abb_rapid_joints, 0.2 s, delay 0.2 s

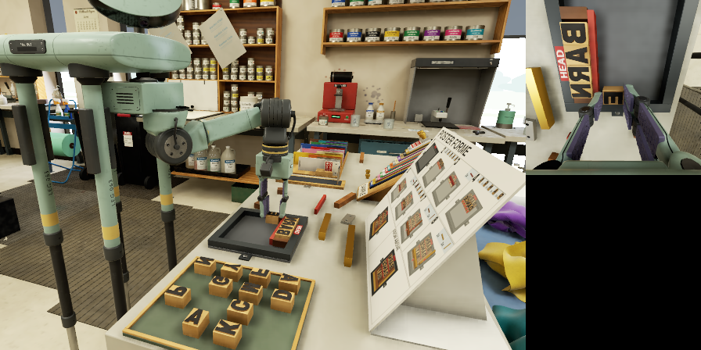R joints -55 101 76 129 73 94 14, 576 -70 36, 0 0 -100, -100 0 0, 33. Torso joints 617. Base. Camera 787 -818 365, -29 91 -29, 95 31 2
MoveAbsJ [-55.0,100.6,75.6,128.9,72.8,94.3,13.9], vmax, fine, tool0;
g_MoveTo 33.2;
Set_torso [617.4];
Set_base [0.0,0.0,0.0];

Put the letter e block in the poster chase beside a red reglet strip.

MoveAbsJ [-55.2,100.5,75.7,129.0,72.9,94.3,14.1], vmax, fine, tool0;
g_MoveTo 48.4;
